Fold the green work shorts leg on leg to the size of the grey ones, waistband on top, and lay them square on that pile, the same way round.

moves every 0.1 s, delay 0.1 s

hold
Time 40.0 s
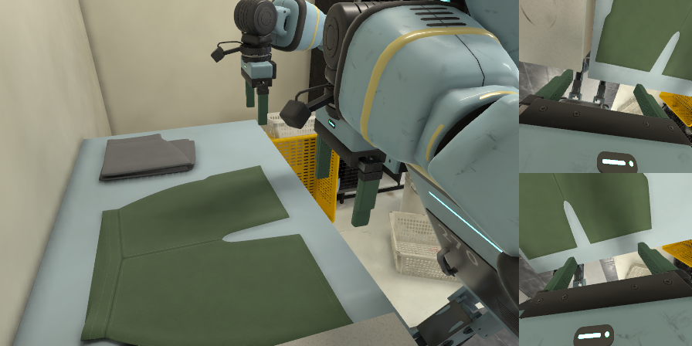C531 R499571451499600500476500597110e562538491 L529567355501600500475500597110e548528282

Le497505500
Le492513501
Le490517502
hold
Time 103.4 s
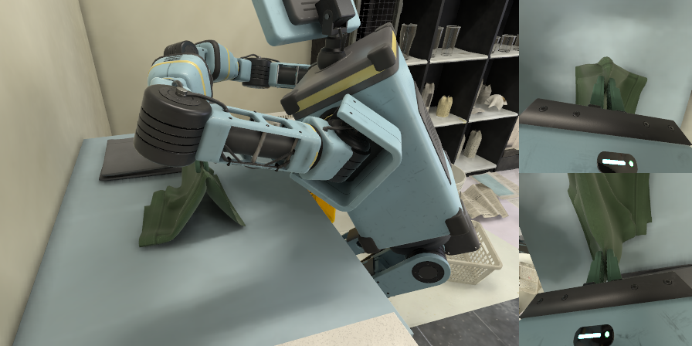C531 R454596471509593463403500475007e499571543 L468596424510590459403500475007e469544370

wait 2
R499495500500500501500 L500495500500500501500
R498489500500500503500 L499490500500501502500
R497486499500501504500 L499487500499501503500
R497487500499501504500 L499486500499501504500
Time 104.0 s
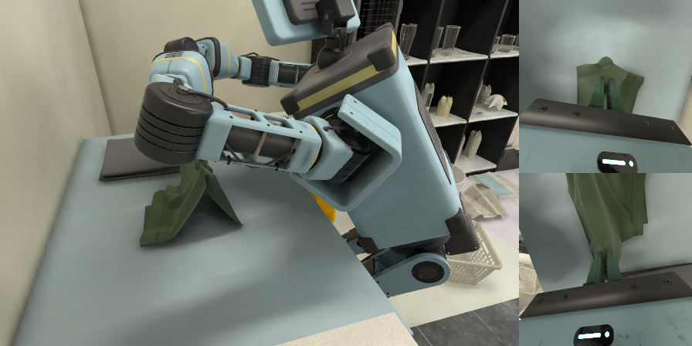C531 R453593471507593463403497475007e500570542 L468594424508591459403498476007e469543369

R497487500499501504500e501489503 L498485500499501504500
R497485501499501504500 L497485501499501504500
R497484501499501504500 L496485501499501504500e504488503
R497485501499501505500 L496485501498501505500
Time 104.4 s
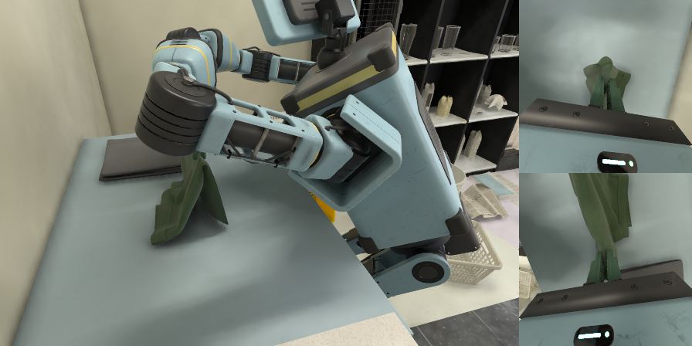C531 R452586471500592462403491477007e500566544 L467587424502590457403491477007e471539370

R497485501499501505500 L496484501498501505500
R497484502498501505500 L495484501499501505500e506488503
R497484502498501505500 L494484501499501506500e508485503
R497484502499501506500 L495484502499502506500e508484504
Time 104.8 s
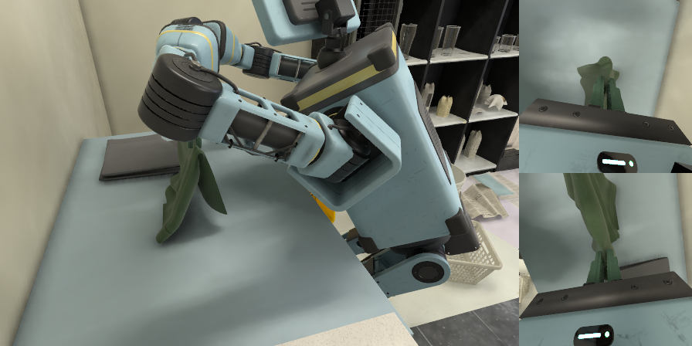C531 R450580472493591460404483479007e501563545 L464580424494589456404483479007e473534372

R497484503499502506500 L494484502498502506500e507485504
R498486503499502506500 L493486502498501506500e507486505
R498487503498501506500 L492486503499501506500e507487505
R497486504498501506500 L492486503499502506500e506489505
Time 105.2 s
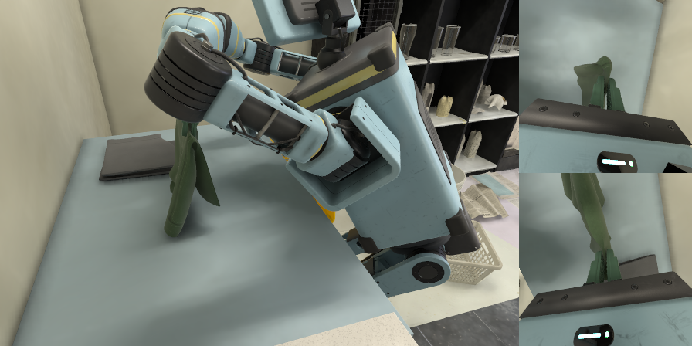C531 R449573473484590459405474481007e502560547 L461574425485588454405474481007e476528373

R497487506499504507500 L491487504499505508500e505491504
R497488506500507509500 L489488505499507509500
R498488509500509510500 L486487508499509509500
R499488511500510509500 L484487510500509510500
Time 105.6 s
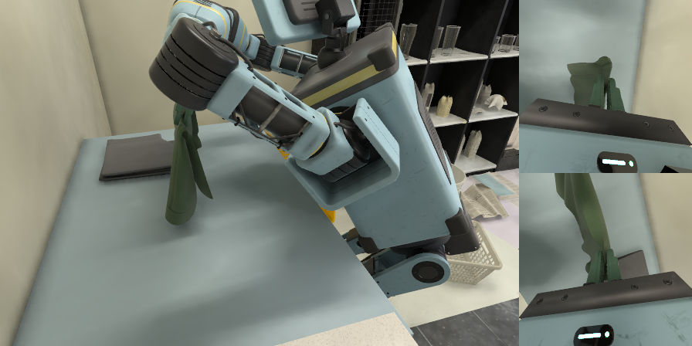C531 R448568475470587460408463489007e504557551 L457568428472585455408463489007e478524375

R499488513499510509500 L482488512500510510500
R500488515499510510500 L481489513500510510500
R499490516500510510500 L479490516500510510500
R499491517500510510500 L478491517500511511500
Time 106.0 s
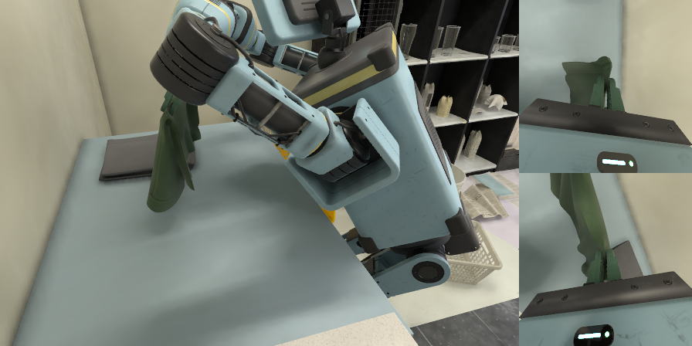C531 R448562482452581466414450503007e507555558 L449563433453579461413450502007e478522377

R497493517500510510500 L478493518500511511500
R496495516501511510500 L477495519500511510500
R495497517502513509500 L475497522502513509500
R493499519503514508500 L474498524503514508500e490512502
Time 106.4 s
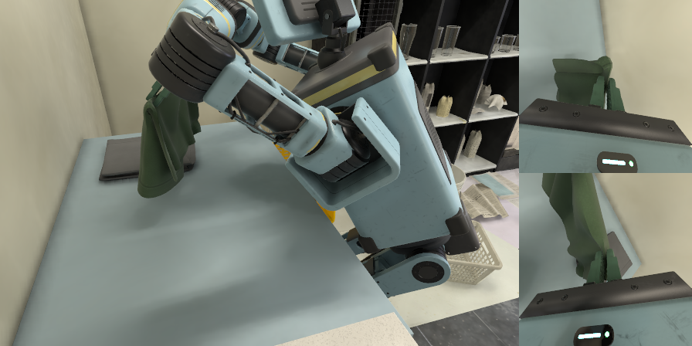C531 R446560489435573476424437516007e510554564 L438561442436571471423438516007e477523380

R492499519504514507500 L472499527504515508500e488515502
R492499520504515507500 L469499530504515508500e486518504
R493499521504515507500 L468499532504515508500e485520506
R493499521504515507500 L469499534504515508500e485522507
